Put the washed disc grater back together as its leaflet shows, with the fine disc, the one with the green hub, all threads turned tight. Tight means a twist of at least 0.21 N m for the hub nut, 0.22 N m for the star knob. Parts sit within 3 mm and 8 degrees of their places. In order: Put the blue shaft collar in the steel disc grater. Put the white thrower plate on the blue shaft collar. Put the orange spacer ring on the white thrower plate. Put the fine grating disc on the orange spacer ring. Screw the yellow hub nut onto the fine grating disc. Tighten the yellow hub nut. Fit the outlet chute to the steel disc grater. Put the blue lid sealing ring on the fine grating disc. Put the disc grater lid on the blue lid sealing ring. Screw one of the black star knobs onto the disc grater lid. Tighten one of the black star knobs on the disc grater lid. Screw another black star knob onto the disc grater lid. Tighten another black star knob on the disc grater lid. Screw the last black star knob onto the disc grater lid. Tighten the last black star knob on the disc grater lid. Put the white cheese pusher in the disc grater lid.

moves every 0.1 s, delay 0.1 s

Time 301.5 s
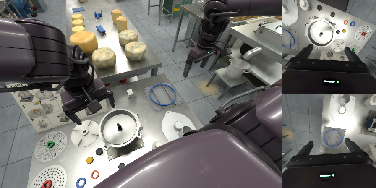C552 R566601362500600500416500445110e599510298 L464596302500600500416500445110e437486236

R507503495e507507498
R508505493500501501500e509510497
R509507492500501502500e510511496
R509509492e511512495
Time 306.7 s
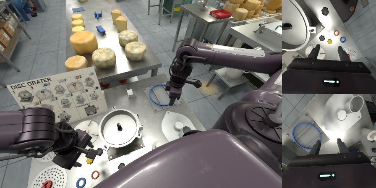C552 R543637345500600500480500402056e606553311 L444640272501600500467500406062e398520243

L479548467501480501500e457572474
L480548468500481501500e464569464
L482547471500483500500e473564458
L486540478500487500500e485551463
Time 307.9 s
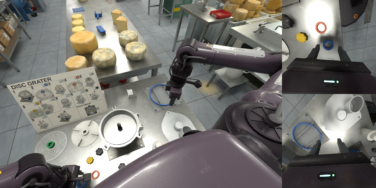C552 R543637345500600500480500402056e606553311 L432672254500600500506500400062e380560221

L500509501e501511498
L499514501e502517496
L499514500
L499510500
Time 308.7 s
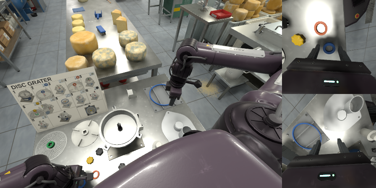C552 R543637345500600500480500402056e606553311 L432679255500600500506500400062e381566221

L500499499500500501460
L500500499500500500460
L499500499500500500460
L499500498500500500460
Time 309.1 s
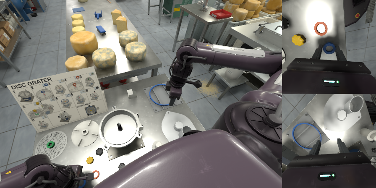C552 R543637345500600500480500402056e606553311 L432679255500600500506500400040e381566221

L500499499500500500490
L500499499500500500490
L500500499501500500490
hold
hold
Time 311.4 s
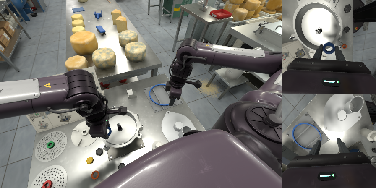C552 R543637345500600500480500402056e606553311 L469629302500600499506499400040e413532263

L523500527
L512500513
hold
hold
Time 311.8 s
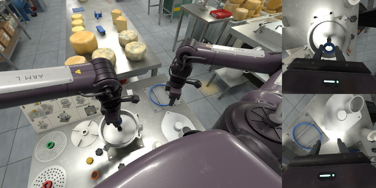C552 R542637345500600500480500402056e605553311 L476629310500600500506500400040e420533268

hold
L500499499
hold
L500499499
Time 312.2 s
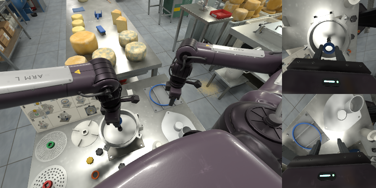C552 R543637345500600500480500402056e606553311 L476629310500600500506500400040e420533268

hold
hold
hold
hold
L499499498
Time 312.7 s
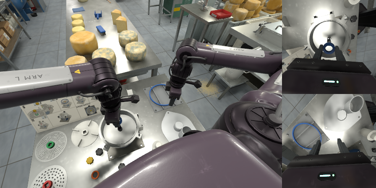C552 R543637345500600500480500402056e606553311 L476629310500600500506500400040e420533268

L499499497
hold
hold
hold
L500509498
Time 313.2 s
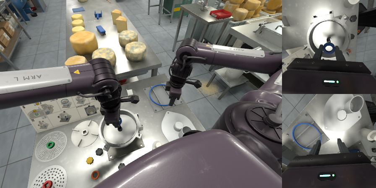C552 R543637345500600500480500402056e606553311 L475629310500600500506500400040e420533268

L501518498
L501521498
L499519498
L499518499
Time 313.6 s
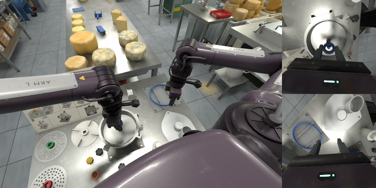C552 R543637345500600500480500402056e606553311 L476637309500600500506500400040e421538269

L499518499
L500518498
L500518498
L500518499
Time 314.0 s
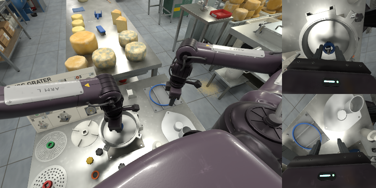C552 R543637345500600500480500402056e606553311 L476646310500600500506500400040e422543271

L500517499
L500513498
L499509498
L500505498
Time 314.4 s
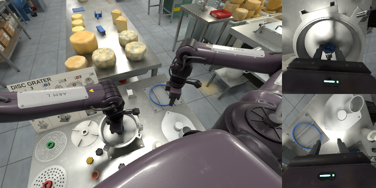C552 R543637345500600500480500402056e606553311 L476652310500600500506500400040e423546271

hold
L500501498500500500500
hold
L500501498500500500516
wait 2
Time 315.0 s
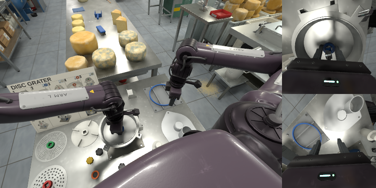C552 R543637345500600500480500402056e606553311 L475652310500600500506500400040e423546272

hold
L500500499
hold
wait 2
L500484499
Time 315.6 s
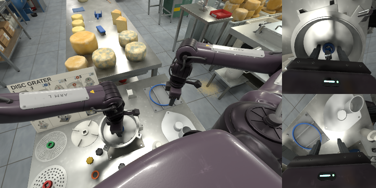C552 R543637345500600500480500402056e606553311 L476652310500600500506500400056e423546272

L500467499
L496453499500499500500
L490448499500497500500
L471465501500492500500
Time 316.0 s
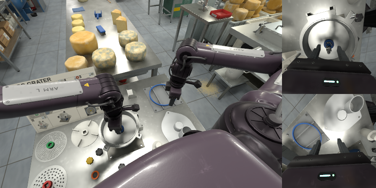C552 R543637345500600500480500402056e605553311 L475637310500600500507500400056e419536268

L452488503500487500500
L441504504500485500500
L440512504500485500500
L444519504500485500500
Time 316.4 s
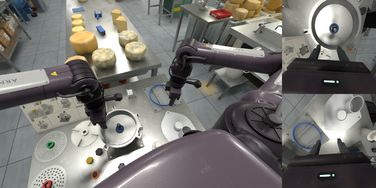C552 R543637345500600500480500402056e606553311 L454632312500600500526500403056e406536259

L449525503500486500500
L458537502500489500500
L466547502500491501500
L470552502500492501500
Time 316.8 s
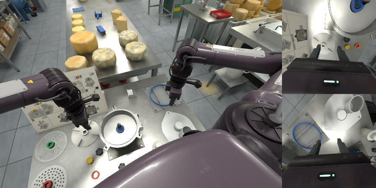C552 R543637345500600500480500402056e606553311 L433646314501600500544499410056e400545256

L472550501501493500500
L477542500501494500500
L483531500501496500500
L492517500
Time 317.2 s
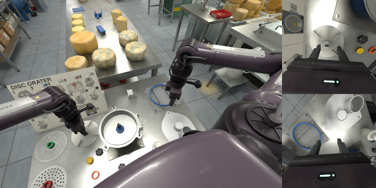C552 R543637345500600500480500402056e606553311 L422667314500600500553500415056e400556256

hold
L500499499
hold
L499500499500499500500
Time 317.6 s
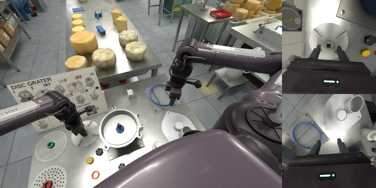C552 R543637345500600500480500402056e606553311 L421670315500600500553500415056e400557256

L498507499
L498514499500499501500
L499517498
L500516499
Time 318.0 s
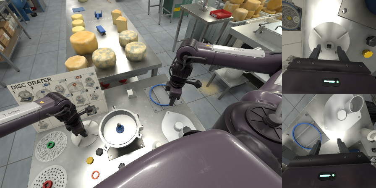C552 R543637345500600500480500402056e606553311 L420674315499600500554500416056e402561257

L500509499
L500502498
hold
L500499498500500500460
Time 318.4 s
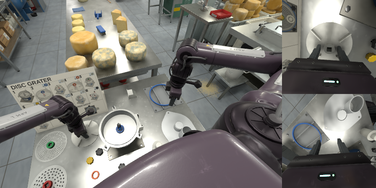C552 R543637345500600500480500402056e606553311 L420677315499600500554500416056e403562258

L500499499500500500460
L500499499500500500460
hold
hold
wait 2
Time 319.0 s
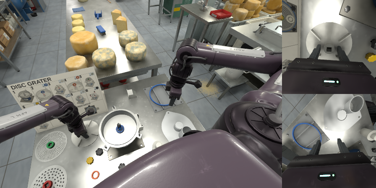C552 R543637345500600500480500402056e606553311 L420677315499600500554500416055e403562258

L499500499500500500460
L499500499500500500464
hold
hold
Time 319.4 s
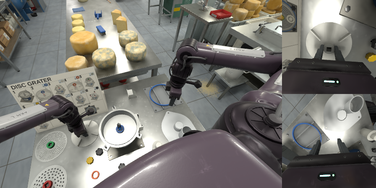C552 R543637345500600500480500402056e606553311 L420677315499600500554500416035e403562258

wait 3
L500484498
L500467498e494477498
L500451499
L501442498
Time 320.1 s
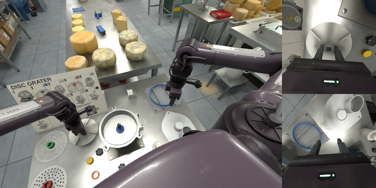C552 R543637345500600500480500402056e606552310 L421665314499600500554500416035e400553256

L502438498
L506439498500501499500
L518445497500502499500
L532453496500503500500
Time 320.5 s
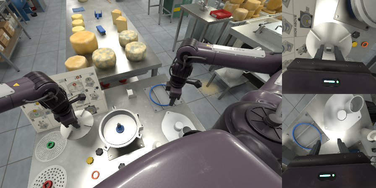C552 R543637345500600500480500402056e606553311 L424639314500600500553500415035e397539252

L546466495500505500500
L555478494500506500500
L559486493500506500500
L560490493500507500500e528493522
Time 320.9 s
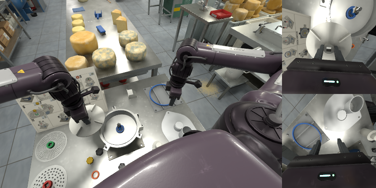C552 R543637345500600500480500402056e606553311 L447628312499600500546501411035e404534257

L559495493500507499500e534487522
L557499493500506499500e534492521
L547500494500505499500e529500518
L534500495500504500500
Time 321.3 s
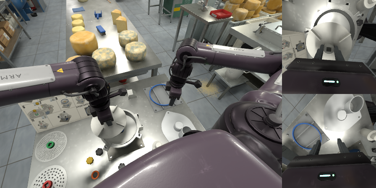C552 R543637345500600500480500402056e605553311 L471628310500600500537500407035e417531266

L517500497
L505500498
hold
hold
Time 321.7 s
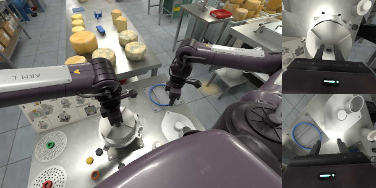C552 R543637345500600500480500402056e606553311 L475628309500600500536500407035e420531267

hold
hold
hold
hold
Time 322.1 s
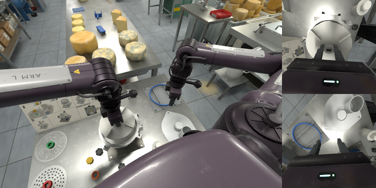C552 R543637345500600500480500402056e606553311 L475628309500600500536500407035e420531268

hold
L499508499
L499518499
L500522499
L500520499501500499500
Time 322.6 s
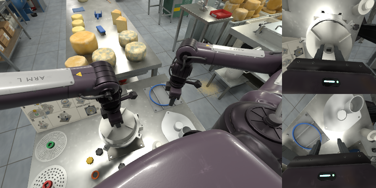C552 R543637345500600500480500402056e606553311 L475633310500600500536500407035e421535269

L500519498
L499518498
L499518498
L499518499
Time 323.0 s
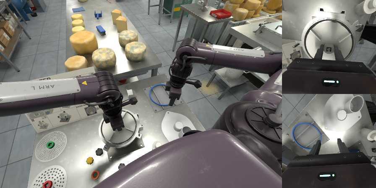C552 R543637345500600500480500402056e606553311 L475642310501600501536500407035e421540270

L499515499
L499510498
L500505498
hold
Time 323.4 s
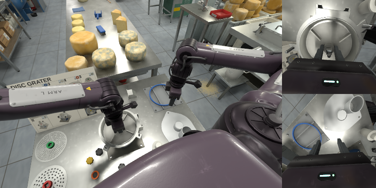C552 R543637345500600500480500402056e606553311 L475648310501600501536500407035e422543271

hold
hold
L499501498500500500515
hold
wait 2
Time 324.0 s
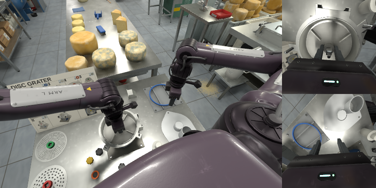C552 R543637345500600500480500402056e605553311 L475648310501600501536500407035e422543271

hold
hold
hold
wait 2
L500484499
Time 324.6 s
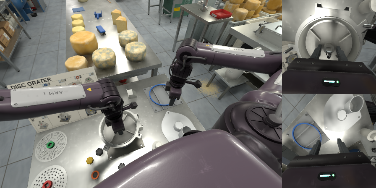C552 R543637345500600500480500402056e606553311 L475648310501600501536500407050e422543271

L499468499500500500506
L493456497
L484455493500499500500
L465475488500497500500
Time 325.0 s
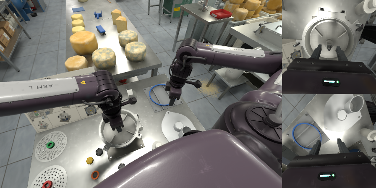C552 R543637345500600500480500402056e605553311 L473634309501600501536501407056e417533266

R497499497 L449500484499496500500
R486497488 L443513483499496500500
R474494477 L443516483500495500500
R463491467499500500500 L444517483500495500500
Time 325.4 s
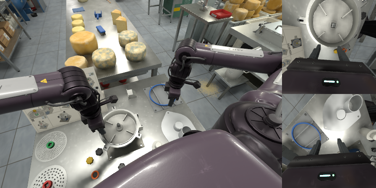C552 R539636341500600500479500402056e603553313 L452634303501600500541500409056e401533254

R456490460e471493530 L444518482500495501500e474505472
R453489458e461486535 L445520483500496501500e478504473
R451488458e452477537 L446520484500496500500
R451491456e440471535 L445520484500495500500
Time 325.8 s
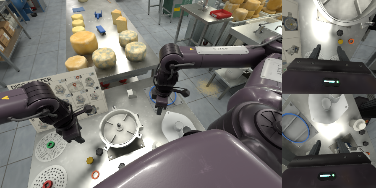C552 R520632325500600500480500402056e588548328 L428642296500600500548500412056e390536242

R451494457e430463529 L445521483500495501500
R452496457500500500500e423463520 L446521483500496500500e483519472
R452497457e420475513 L446520484500496500500e485523471
R452499457e423490506 L445521482500495501500e488524472
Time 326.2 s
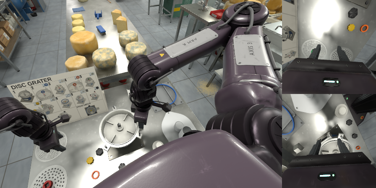C552 R499630307501600501480501402056e555533337 L404651290501600500554500416056e383543229

R451500456e424498498 L446520484500495501500e491519479
R452500457e426502490 L447521484500496500500e496514485
R452499457e432502484 L447520485501496500500e496516488
R452499457e436504478 L448520484500495501500e498518492
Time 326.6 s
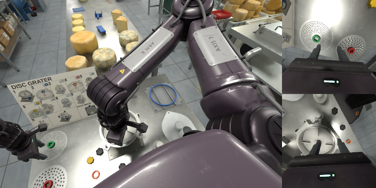C552 R478630288501600500480500402056e523533333 L380661283501600500559499419056e380550220

R454502458e441507473 L450519485500495501500
R460513463e449512472 L460515488500497501500
R467527469 L472510492500498501500
R477544479 L487504496
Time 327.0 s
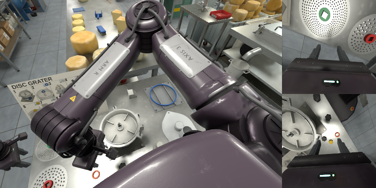C552 R459634272501600500480500402056e501538322 L361669277500600500564500423056e381555220

R485556486 L497499499
R489560489e482549486 Le501501503
R489559490e491561488
R492551492e497555489
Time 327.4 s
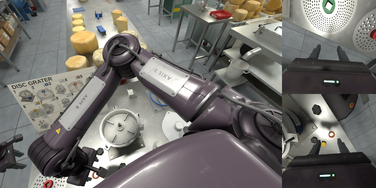C552 R451658264500600500480500402056e492559315 L358670276500600500564500423056e381556220

R496540495e500540490
R499521498e501522494
R501506499
R502500500500500500500
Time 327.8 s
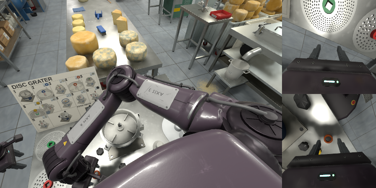C552 R448672262500600500480500402056e492570312 L358670276500600500564500424056e381556220

hold
hold
hold
R502499501 L502499500
L503499501
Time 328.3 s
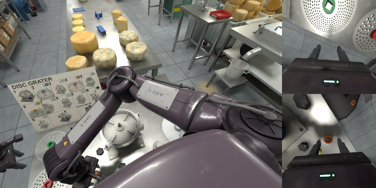C552 R449672263501600500480500402056e492570312 L358670277500600500564500424056e381556220

R502500501
hold
hold
hold
R501506500
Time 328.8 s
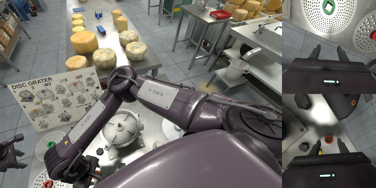C552 R449672263501600500480500402056e492570312 L358670277500600500564500423056e381556220

R500513501500500501500e503513498
R500515501e505518498
R501513501e504515498
R501507500
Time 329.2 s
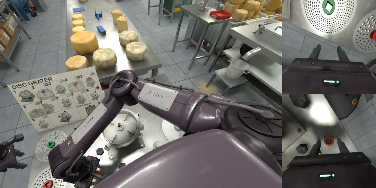C552 R448677263500600500480500402056e494576312 L358670277500600500564500423056e381556220

R501502500
hold
R502499500500500500460
R502499500500500500460
R501499500500500500460
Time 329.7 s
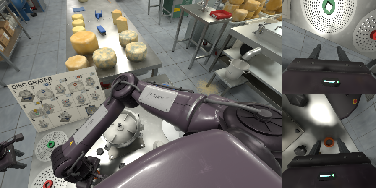C552 R448678264500600500480500402056e494576312 L358670277500600500564500424056e381556220

hold
R501499499500500501460 L502499499
R501499499500500501490
R502500500501500500490
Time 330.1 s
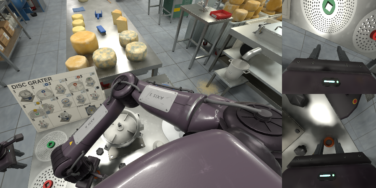C552 R448678263499600500480500402034e494576312 L359670277500600500564500423056e381556220

R502500500501500500490
R501499500500500500500
hold
R501500500
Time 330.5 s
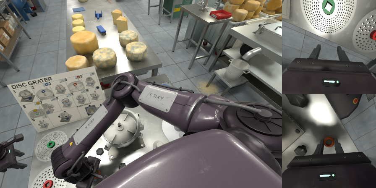C552 R448678263500600500480500402034e494576311 L358670277500600500564500424056e381556220

hold
hold
R502485500
R503469501
